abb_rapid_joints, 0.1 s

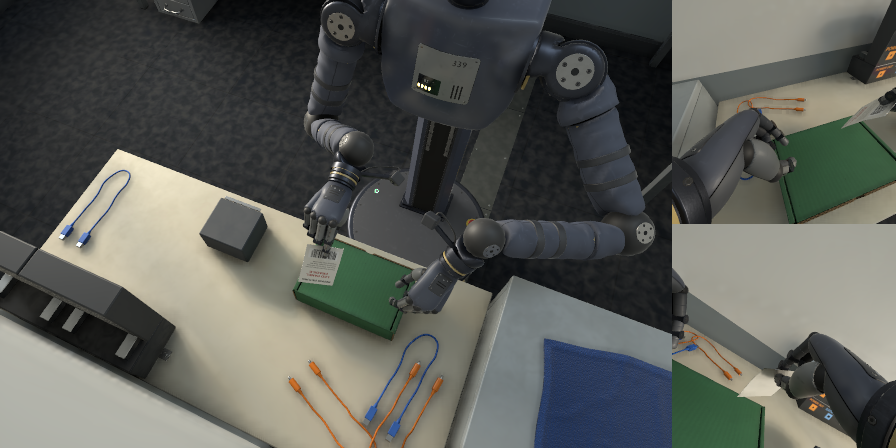R joints 8 13 -34 135 -30 -69 36, 507 -111 195, 66 0 -75, 75 0 66, 0, tips 16 41 123, 20 50 125, 6 45 63, -10 43 56, -22 42 51. L joints 43 42 -54 119 39 -63 75, 513 55 138, 0 -53 -85, -100 1 0, 11, tips 15 -28 124, 15 -65 126, 7 -44 74, -10 -40 66, -22 -39 59. Torso joints 699. Base. Camera 837 98 1082, -40 -21 -89, -40 91 -4
T_ROB_R: MoveAbsJ [7.5,13.5,-33.7,134.8,-29.7,-69.0,35.6], vmax, fine, tool0;
T_ROB_R: g_MoveTo 0.0;
T_ROB_R: Set_thumb [16.2,41.3,123.2];
T_ROB_R: Set_index [20.3,50.4,125.4];
T_ROB_R: Set_middle [6.4,45.2,62.5];
T_ROB_R: Set_ring [-10.2,43.0,55.7];
T_ROB_R: Set_little [-21.7,41.7,51.1];
T_ROB_L: MoveAbsJ [42.6,42.4,-53.5,119.2,39.4,-62.9,74.7], vmax, fine, tool0;
T_ROB_L: g_MoveTo 10.9;
T_ROB_L: Set_thumb [15.0,-28.4,124.3];
T_ROB_L: Set_index [15.2,-64.8,125.6];
T_ROB_L: Set_middle [6.5,-43.9,73.8];
T_ROB_L: Set_ring [-10.0,-39.7,65.8];
T_ROB_L: Set_little [-21.8,-39.1,59.4];
Set_torso [699.1];
Set_base [0.0,0.0,0.0];

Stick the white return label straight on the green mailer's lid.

T_ROB_R: MoveAbsJ [2.3,11.4,-45.6,128.3,-57.2,-60.2,51.5], vmax, fine, tool0;
T_ROB_R: Set_thumb [19.9,52.8,118.6];
T_ROB_R: Set_index [19.6,37.2,119.5];
T_ROB_R: Set_ring [-10.3,43.2,55.3];
T_ROB_R: Set_little [-21.2,41.2,51.5];
T_ROB_L: MoveAbsJ [42.6,42.3,-53.6,119.1,39.3,-62.8,74.7], vmax, fine, tool0;
T_ROB_L: g_MoveTo 10.8;
T_ROB_L: Set_thumb [14.9,-28.6,124.4];
T_ROB_L: Set_index [15.2,-65.2,125.5];
T_ROB_L: Set_middle [6.5,-43.9,73.3];
T_ROB_L: Set_ring [-10.1,-39.9,65.4];
T_ROB_L: Set_little [-21.3,-39.0,59.1];
Set_torso [699.9];
Set_base [0.1,0.0,0.0];
